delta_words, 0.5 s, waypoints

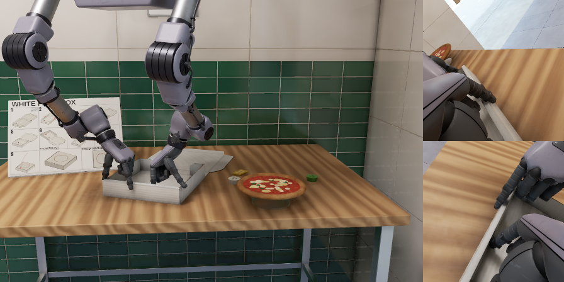R -139 465 1241, 22 95 -22, -92 27 27, 67, tips 17 -13 122, 25 95 127, 5 44 68, -12 41 61, -27 38 55. L -298 455 1270, -3 100 2, -89 -4 45, 70, tips 16 12 123, 26 -102 125, 5 -44 71, -11 -40 64, -27 -38 57. Base. Camera 506, 0 24 97, 100 0 0

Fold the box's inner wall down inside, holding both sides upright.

R right 6 down 20 near 7 tipnear 1 cw 2 tipright 1 close 17t498510503i501500500m500500501r500500500l500500500 L down 1 away 1 tipaway 0 close 13t500497501i500501500m500500499r500499498l500499499 B500500500
